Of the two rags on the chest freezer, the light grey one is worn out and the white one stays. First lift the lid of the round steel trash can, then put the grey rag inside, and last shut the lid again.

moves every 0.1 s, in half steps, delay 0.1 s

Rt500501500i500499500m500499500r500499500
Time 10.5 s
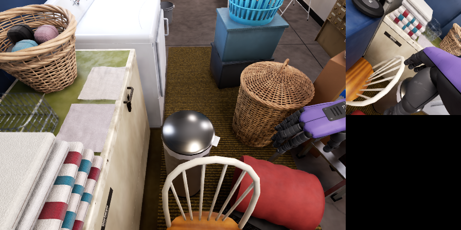C550 R570603310501600500400501501093t515490622i521603619m504605623r487605619l472601598e661574334

R502506511501502504500t500509500i500492502m500491500r500491500l500494503
R503516530501504510500t500512500i500490503m500488500r500488500l500492504
R508528553502504517500t500511500m500488500r500489500l500493504
R509536568505506526500t500511500i500491502m500488500r500490500l501494503
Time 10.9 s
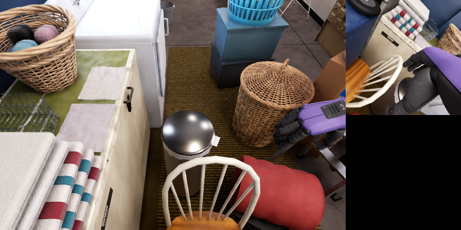C550 R570606315496600501400496503081t515500622i521595621m504595623r488595620l472595602e664576337

R514546583505508531500t500504500i500491501m500495500r500496500l501493503
R514550591503510535500t500503500i500496501m500495500r500497500l500497501
R514552597504512537500i500496500r500497500l500496501
R512552595503512538500t500502500i500498500r500496500
